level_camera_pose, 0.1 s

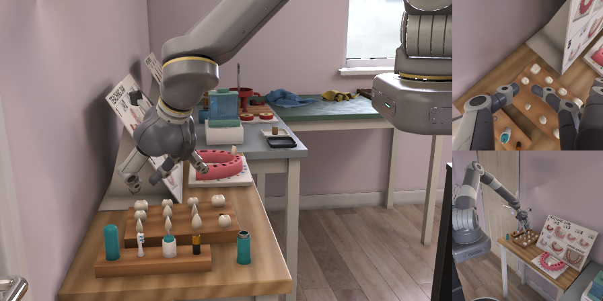R -158 311 858, -36 83 42, 69 -6 72, 22, tips 0 -28 175, 30 124 158, 0 17 176, -30 121 161. Base. Camera 435, 0 28 96, 100 2 0
R461578465464583542569494572022t500500500i500500500m500500500r500500500 B500500500

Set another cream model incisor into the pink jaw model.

R459578461471584546580494560025t500503501i500501499m500505502r500504496
